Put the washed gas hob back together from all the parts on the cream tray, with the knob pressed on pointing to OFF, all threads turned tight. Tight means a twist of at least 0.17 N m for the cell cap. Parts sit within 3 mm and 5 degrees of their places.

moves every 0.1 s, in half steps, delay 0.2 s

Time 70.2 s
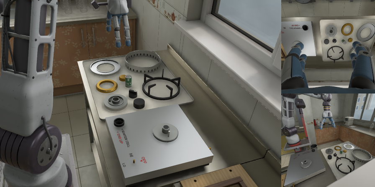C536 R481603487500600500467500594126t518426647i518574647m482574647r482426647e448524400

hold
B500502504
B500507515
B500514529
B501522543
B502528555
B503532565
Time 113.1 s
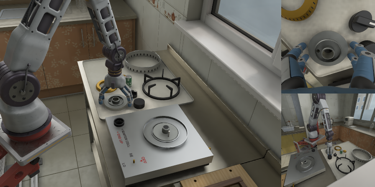C536 R477687493500600500600500491114t519435646i518565647m482565647r482435646e449537470

Ri500495500m500496500r500506500
Rt500502500i500495500m500495500r500506500
Rt500502500i500495500m500495500r500506500
Rt500503500i500501500m500500499r500500501
Rt500504500m500501500
Rt500505501i500489501m500490501r500512501
Rt500517501i500469500m500470500r500530499
Rt500528499i500453494m500453495r500546494
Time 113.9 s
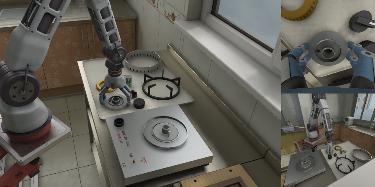C536 R477687493500600500600500491099t519443647i518558647m482558646r482443647e449537470

Rt500531498i500450493m500451493r500549492
Ri500452493
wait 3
R500478500
R502454499500498500500
R510436487500494500500
R524430472500486500500
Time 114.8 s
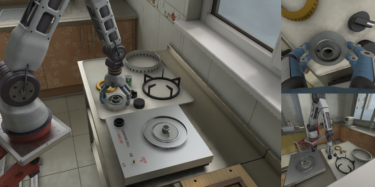C536 R477683493500600500600500492096t519444647i518556647m482556647r482444647e446534467

R543432447500464500500
R558442428500444500500
R568452418500426500500
R570458414500416500500
R570464414499410498500
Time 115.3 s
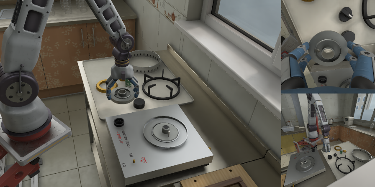C536 R489666478500600501595500531096t519444647i518556647m482556647r482444647e440527452

R568468415499406498500
R570474416499404498500
R571478415500406500500
R572480412500408500500
R575482410499410498500
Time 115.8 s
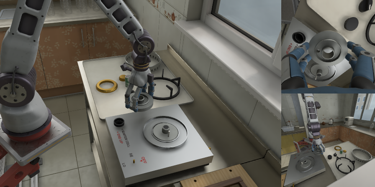C536 R509658455500600501538499592096t519444647i518556647m482556647r482444647e445527441

R573488411499420498500
R570498414499432498500
R555508430499452498500
R536518455499472498500
R519514478499488498500
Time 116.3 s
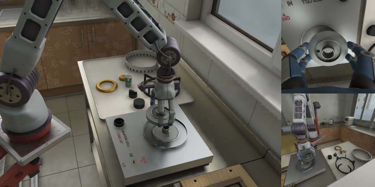C536 R527656433500600501473499596096t519444647i518556647m482556647r482444647e455532431

hold
hold
hold
hold
R500514500498498501500
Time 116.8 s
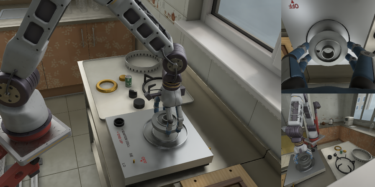C536 R530658430500600500467500595096t519444647i518556647m482556647r482444647e458534430

R500528500
R500536500
R500534500
R500532500
R500526500
